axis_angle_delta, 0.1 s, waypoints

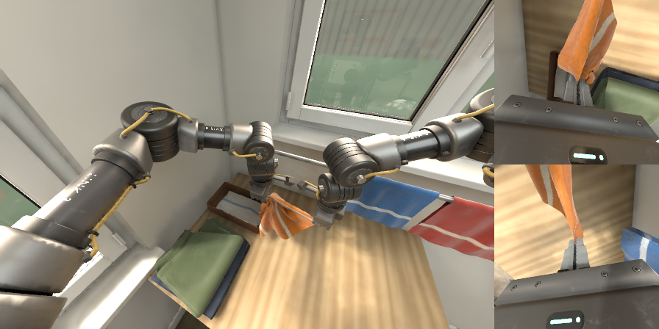R 461 -222 248, 18 -10 -98, 87 -45 21, 2. L 549 -43 249, 21 -13 -97, -88 41 -24, 3. Base. Head 3 39. Camera 136 4 743, 78 4 -63, 5 -100 0

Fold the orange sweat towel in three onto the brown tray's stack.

right position: -4.3 -0.2 5.8; rotation: 0.17 0.92 0.35 7.9; gripper: 0.0
left position: -5.2 0.7 6.0; rotation: 0.25 0.97 -0.01 9.4; gripper: 0.0
base: 0.1 0.0 0.0
head: -0.2 0.1
